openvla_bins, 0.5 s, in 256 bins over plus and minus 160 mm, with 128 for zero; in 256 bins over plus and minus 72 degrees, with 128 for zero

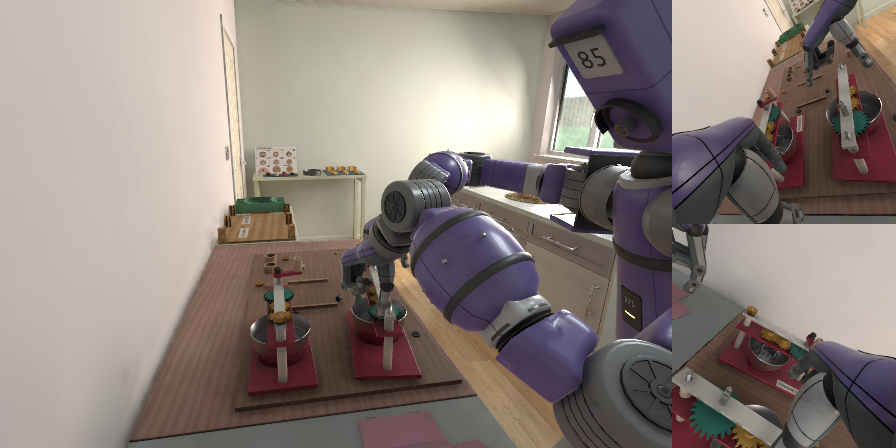R 104 92 855, -1 98 21, -100 0 -8, 72, tips 15 -12 123, 15 106 124, 6 44 75, -10 40 66. L 56 136 627, 0 96 28, 58 23 -78, 25, tips 15 -19 124, 15 -75 125, 6 -43 74, -10 -40 66. Base. Camera 542, 0 -96 -28

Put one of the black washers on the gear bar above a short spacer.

128 128 128 128 128 128 189 128 128 128 128 128 128 128 128 128 128 128 128 128 128 128 128 128 128 67 128 128 128 128 128 128 128 128 128 128 128 128 125 101 132
